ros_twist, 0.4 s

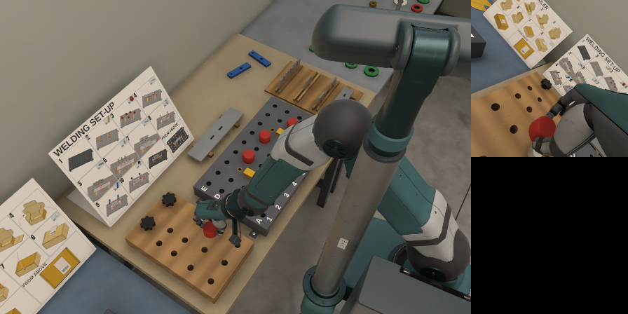R 32 502 956, 0 1 -100, -2 100 1, 20, tips 15 22 124, 16 71 125, 6 45 63. Base. Camera -455 186 2050, 54 26 -80, 44 -90 0

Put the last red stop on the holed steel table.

twist: {linear: {x: 0.000, y: 0.000, z: 0.000}, angular: {x: 0.00, y: 0.00, z: 0.00}}
gripper: {position: 0.005}
thumb: {thumb_x: 0.000, thumb_y: 0.000, thumb_z: 0.000}
index: {index_x: 0.000, index_y: 0.000, index_z: 0.000}
middle: {middle_x: 0.000, middle_y: 0.000, middle_z: 0.000}
cmd_vel: {linear: {x: 0.279, y: 0.001}, angular: {z: 0.023}}
